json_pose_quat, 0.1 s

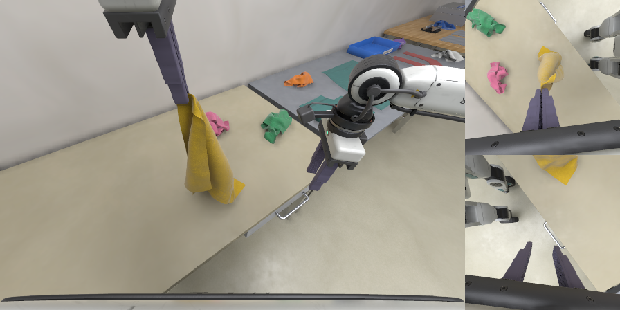R 394 -216 982, -5 1 -100, 98 -19 -5, 45. L 417 90 1212, 17 1 -98, -98 -4 -18, 3. Base. Head 0 50. Camera 147 0 1369, 64 0 -77, 0 -100 0
{"right": {"position": [0.394, -0.216, 0.982], "rotation": [0.019, -0.772, -0.636, 0.017], "gripper": 0.045}, "left": {"position": [0.417, 0.090, 1.212], "rotation": [0.065, -0.720, 0.688, -0.059], "gripper": 0.003}, "base": [0.000, 0.000, 0.000], "head": [0.001, 0.874]}

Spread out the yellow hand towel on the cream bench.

{"left": {"position": [0.417, 0.089, 1.212], "rotation": [0.065, -0.720, 0.688, -0.060], "gripper": 0.000}}
